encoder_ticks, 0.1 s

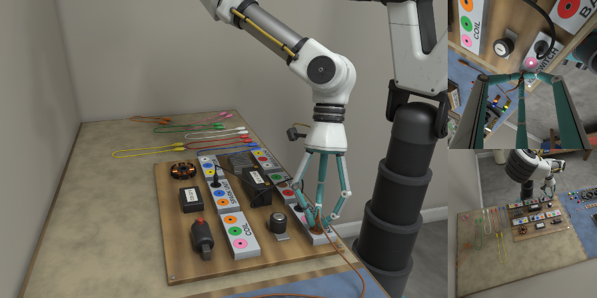R joints 94 23 -123 128 -128 56 138, 333 20 39, 23 24 -94, -92 36 -14, 7, tips 0 -10 198, 8 4 199, -10 3 198. Torso joints 467. Base. Camera 785 384 474, -48 -76 -44, -85 53 0
3117,2309,654,3502,588,2687,3623,7,0,-10,198,8,4,199,-10,3,198,467,0,0,2048

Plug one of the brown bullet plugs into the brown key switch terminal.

3118,2311,655,3504,588,2688,3623,0,0,-10,197,6,2,197,-6,1,196,467,0,0,2048
